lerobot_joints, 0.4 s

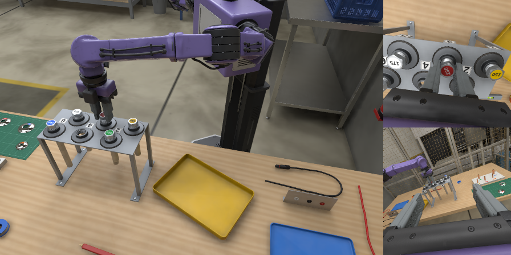R joints 153 112 54 113 125 70 -61, 452 -348 442, 54 84 -7, 82 -55 -18, 94. L joints 119 37 55 71 86 100 -133, 606 279 251, 0 0 -100, -79 61 0, 27. Torso joints 722. Camera 608 949 780, -30 -67 -68, -92 38 3
{"right_j1.pos": 152.7, "right_j2.pos": 112.0, "right_j3.pos": 54.2, "right_j4.pos": 113.4, "right_j5.pos": 125.3, "right_j6.pos": 69.9, "right_j7.pos": -60.5, "right_grip.pos": 100, "left_j1.pos": 119.3, "left_j2.pos": 36.7, "left_j3.pos": 55.3, "left_j4.pos": 71.0, "left_j5.pos": 86.4, "left_j6.pos": 100.1, "left_j7.pos": -132.9, "left_grip.pos": 28, "t1.pos": 722.5}

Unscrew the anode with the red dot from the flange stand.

{"right_j1.pos": 152.7, "right_j2.pos": 112.0, "right_j3.pos": 54.1, "right_j4.pos": 113.3, "right_j5.pos": 125.4, "right_j6.pos": 69.9, "right_j7.pos": -60.6, "right_grip.pos": 100, "left_j1.pos": 119.2, "left_j2.pos": 36.6, "left_j3.pos": 55.6, "left_j4.pos": 71.0, "left_j5.pos": 86.2, "left_j6.pos": 100.3, "left_j7.pos": -115.9, "left_grip.pos": 0, "t1.pos": 722.5}
